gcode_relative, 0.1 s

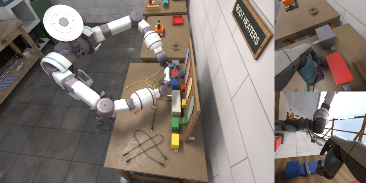R 888 234 251, 64 76 -6, -61 56 56, 10, tips 24 36 133, 26 80 136, 9 55 93. L 775 356 28, 32 -32 -89, 29 -86 41, 0, tips 25 -44 134, 27 -70 135, 9 -56 78. Base. Camera 1019 -695 1127, -32 54 -78, 92 38 -11

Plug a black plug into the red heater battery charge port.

T1 G91 G1 X0.0 Y0.0 Z0.0 A0.0 B0.0 C0.0 S10.4
T2 G91 G1 X1.9 Y0.1 Z0.1
